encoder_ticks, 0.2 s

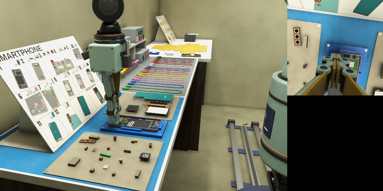R joints -26 39 114 1 26 25, 654 307 841, 0 0 -100, 1 -100 0, 0. Torso joints 77. Camera 363 976 1181, 26 -90 -35, -96 -27 -1
1751,2495,3350,2054,2348,2335,0,77

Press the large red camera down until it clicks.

1742,2489,3339,2053,2364,2334,0,77
